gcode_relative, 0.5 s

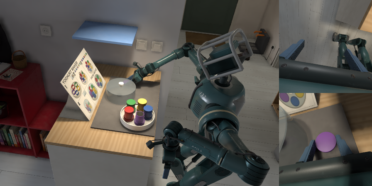R 569 -401 28, 75 1 -67, 0 -100 -1, 55. L 273 396 177, 0 0 -100, 0 -100 0, 110. Base. Camera 369 1082 1065, 6 -80 -60, -99 -13 7

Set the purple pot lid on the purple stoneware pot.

T1 G91 G1 X-7.0 Y18.0 Z94.7 A0.0 B-0.1 C0.5 S42.5
